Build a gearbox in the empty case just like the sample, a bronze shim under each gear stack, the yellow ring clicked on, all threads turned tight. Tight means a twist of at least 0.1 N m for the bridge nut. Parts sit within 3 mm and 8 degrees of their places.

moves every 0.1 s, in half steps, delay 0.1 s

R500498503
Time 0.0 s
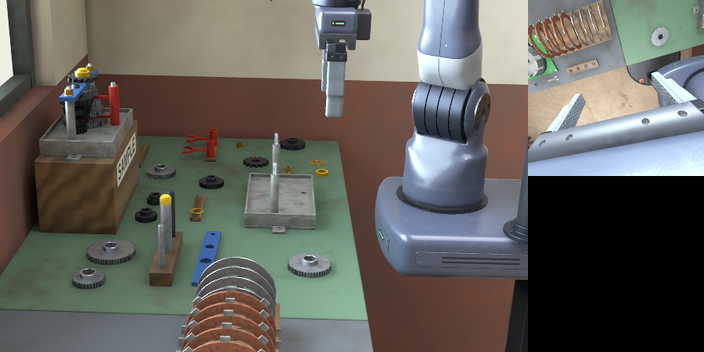C522 R524583525501600500500500600110e572516594

R500494503
R500482503e500482500
R500468503e500466500
R500468503e500464500
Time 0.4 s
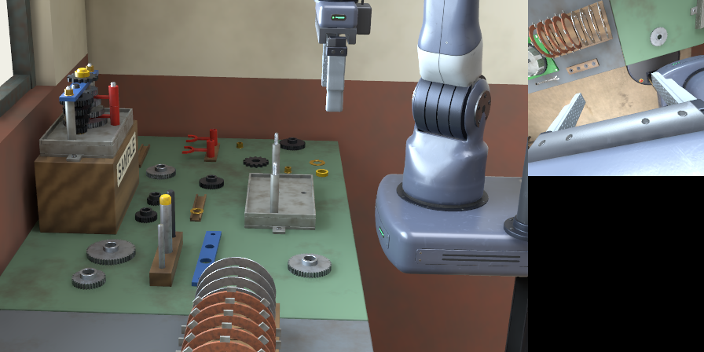C522 R524580525501600500500500600110e572515594

R500480503e500478500
hold
hold
hold
hold
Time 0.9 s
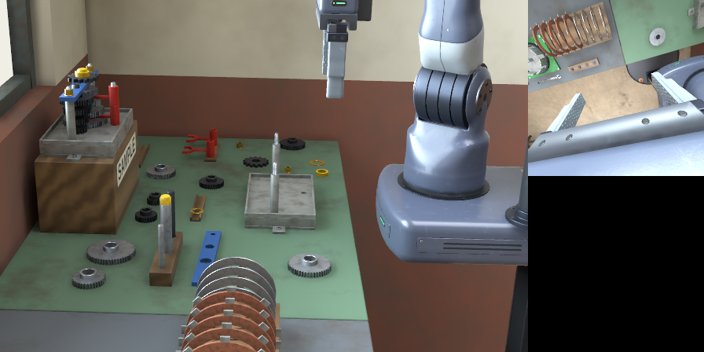C522 R524576525501600500500500600110e572510594

R501504516499504502500
R502514534499508502494
R503524562500514500500
R503534582500520500490
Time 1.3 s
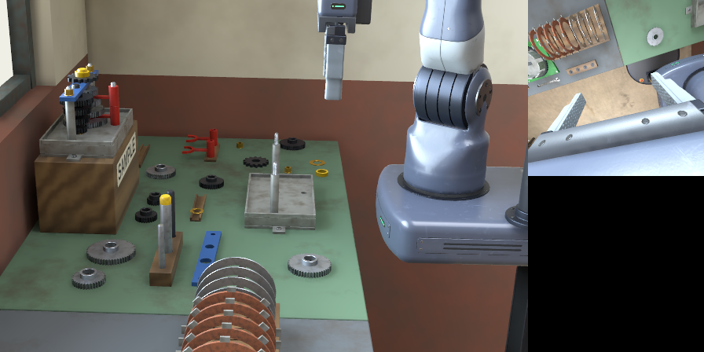C522 R524579530500600500505500600104e574510596

R505542596500524500500
R506544602500524500495
R503544602500524500500
R503544602502524501495
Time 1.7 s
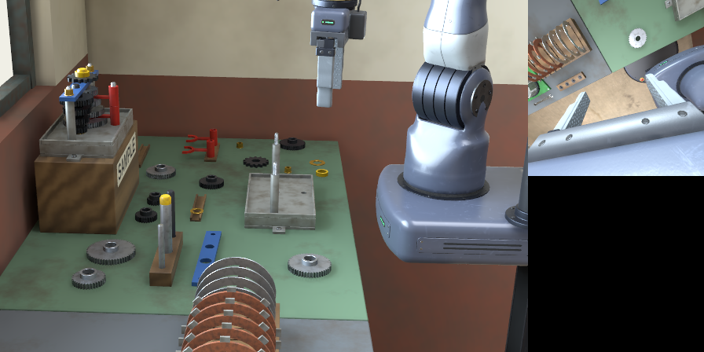C522 R525588551500600499522500597093e582508608

R505544604502524501500
R506544602500526500495
R503544602500526500500
R503544602503524500495
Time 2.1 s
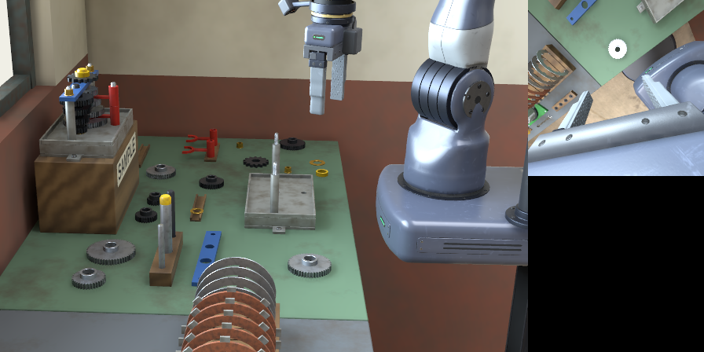C522 R526597570500600499538501592083e592509615

R505544604503524500500
R503544602502526501495
R504546605502526501500
R502546604503524500495
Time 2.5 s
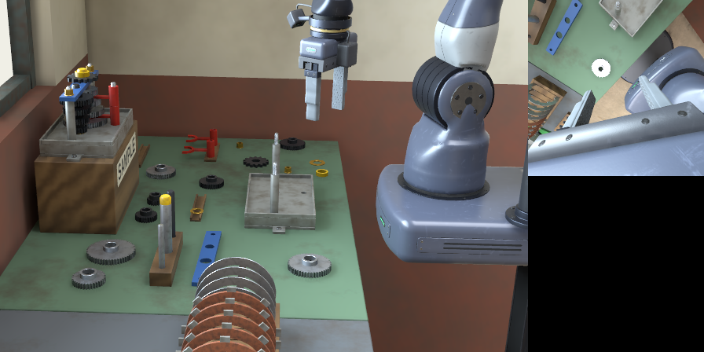C522 R527607592500600499555501583073e600510613

R502544604503524500500
R503544602503526500495
R505546604502526501500
R503544602502524501494
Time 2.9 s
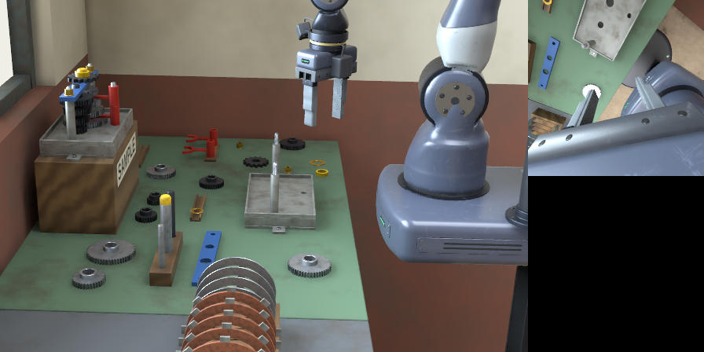C522 R528618617500600499572501569063e597510606

R502544604503524500500
R502546604503524500497
R502546604503524500500
R504546605503526500500
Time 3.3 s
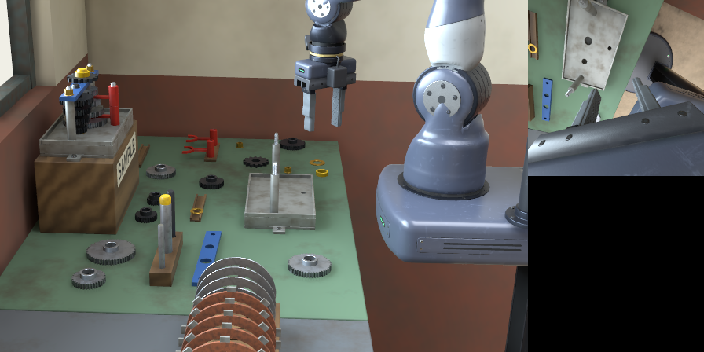C522 R529628639500600499584501555054e582508608

R502546607503526500500
R502548604503524500500
R502548604501524498500
R502548604501526498500
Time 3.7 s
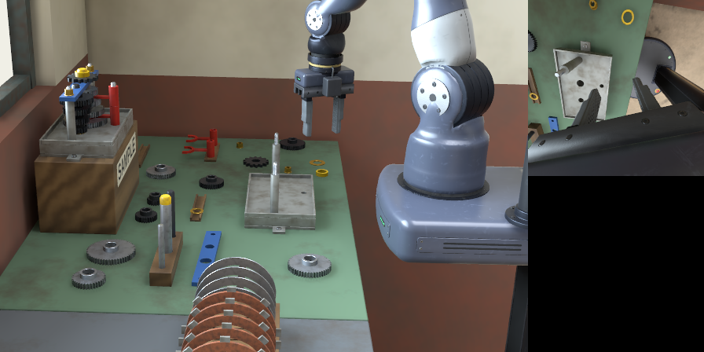C522 R530639661500600499593500537054e567511623

R502550601503524500500
R503552602503524500500
R503552602502526501500
R502552601502526501500
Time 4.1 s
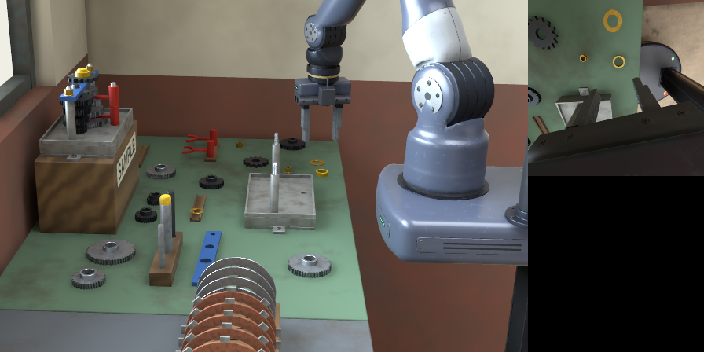C522 R531649683500600499598500519054e558519642

R501554596503524500500
R502552584501522498500
R500542560500516500500
R499532534502510501500
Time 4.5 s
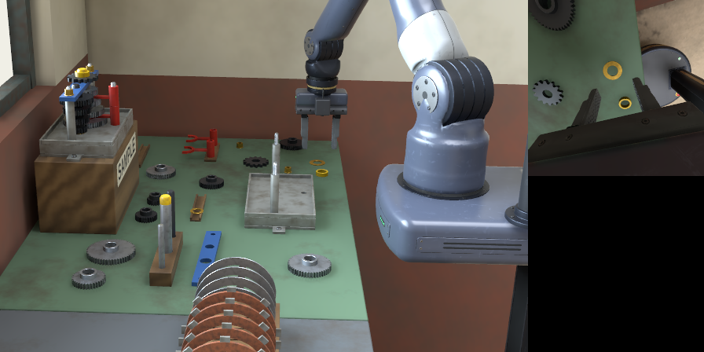C522 R532660700500600499600500503054e554530660

R498516513
hold
R500498500
hold
hold
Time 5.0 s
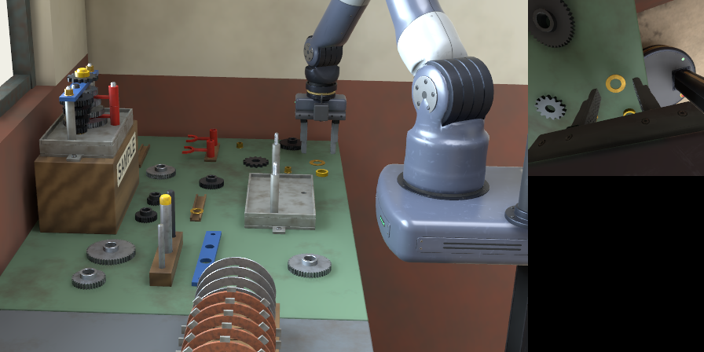C522 R532664705500600500600500499054e553534664

hold
R498512499501500498495
R497526498501500498491
R498530496
R500524497
R501514498
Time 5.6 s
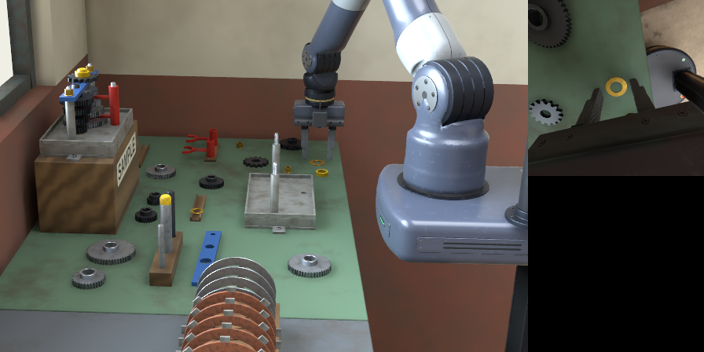C522 R531668705501600500600499499045e551537666

hold
R500500500500500500487
hold
hold
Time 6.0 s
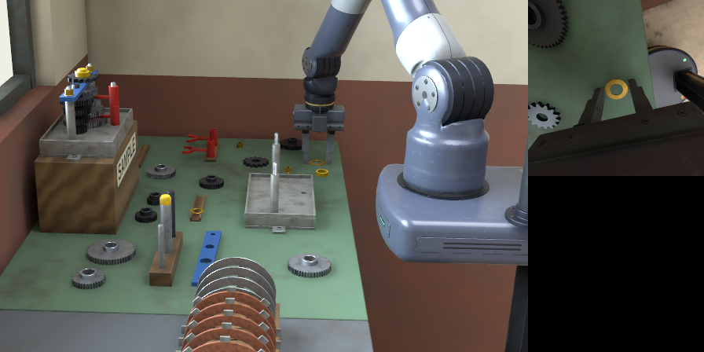C522 R531670704500600500600500499041e551538667

R501500498500500500495
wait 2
R501488498
R503472490
R508458466
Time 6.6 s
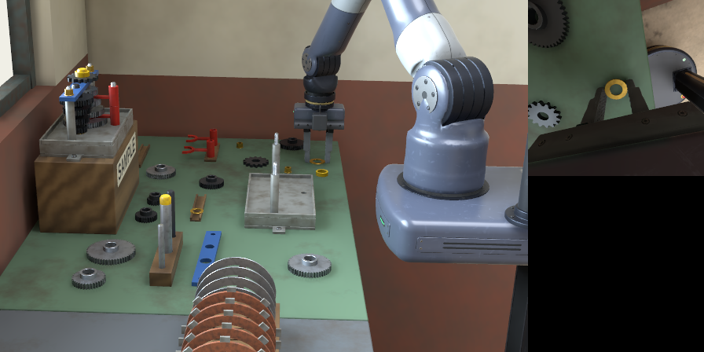C522 R531668704500600500600500499035e551537667

R516452439
R518456419
R516464405
R508474399
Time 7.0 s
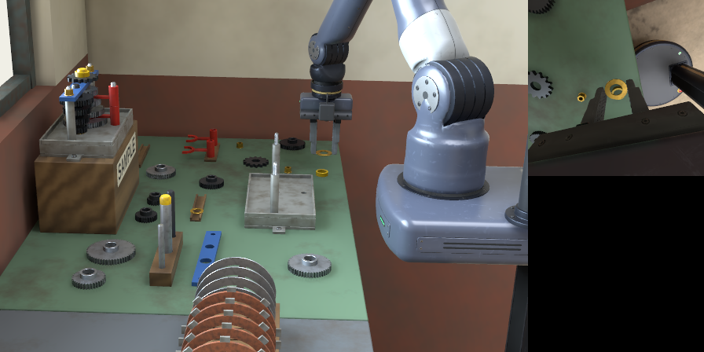C522 R534659690500600500600500499035e555527656

R498478399
R482482401499500502500
R465484404
R449488412
